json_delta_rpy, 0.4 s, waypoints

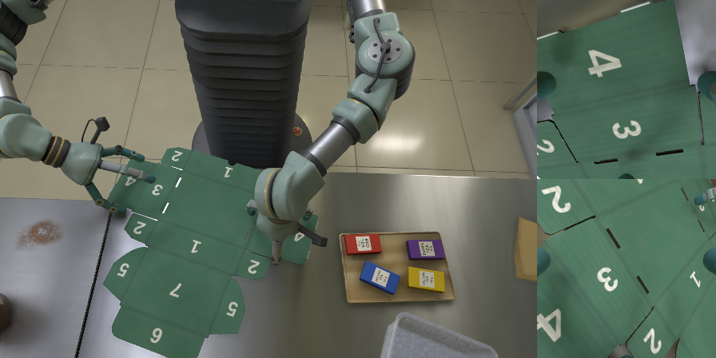R 520 -218 59, 3 75 -66, 96 16 23, 129, tips 0 -72 146, 63 36 146, -62 36 146. L 606 101 28, -9 1 -100, 100 -4 -9, 121, tips 0 69 147, 59 -34 147, -60 -35 147. Base. Camera 867 74 789, -45 0 -89, -4 100 2

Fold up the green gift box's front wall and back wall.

{"right": {"position": {"x": -9.5, "y": 11.1, "z": -7.8}, "rotation": {"roll": 1.1, "pitch": -0.3, "yaw": 0.0}, "grip": 0.90, "thumb": {"thumb_x": 0.0, "thumb_y": 0.1, "thumb_z": 0.0}, "index": {"index_x": -0.4, "index_y": 0.3, "index_z": -0.1}, "middle": {"middle_x": -0.3, "middle_y": 0.3, "middle_z": -0.1}}, "left": {"position": {"x": -18.8, "y": 2.8, "z": -8.6}, "rotation": {"roll": 0.0, "pitch": -0.1, "yaw": 0.0}, "thumb": {"thumb_x": 0.0, "thumb_y": -0.5, "thumb_z": 0.0}, "index": {"index_x": 0.4, "index_y": -0.1, "index_z": -0.1}, "middle": {"middle_x": 0.4, "middle_y": -0.1, "middle_z": -0.3}}, "base": {"forward": 0.0, "left": -0.2, "turn_left": 0.0}}
